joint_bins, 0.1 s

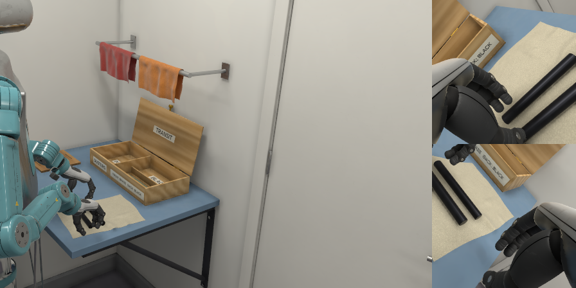R joints -6 37 -50 123 -15 -50 44, 287 -102 859, 15 8 -99, 89 42 17, 32, tips 15 23 124, 21 69 125, 5 71 125. L joints -2 21 -49 118 -22 -78 59, 312 104 854, 2 0 -100, -100 -8 -2, 36, tips 15 -22 124, 22 -73 125, 4 -72 125. Torso joints 425. Base. Camera -52 -1382 1675, 49 80 -36, 87 -49 9

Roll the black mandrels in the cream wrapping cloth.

127 116 127 126 122 114 129 98 128 129 128 128 128 128 128 128 128 121 135 129 134 127 130 130 96 128 128 128 128 128 128 128 128 128 128 128 128 128
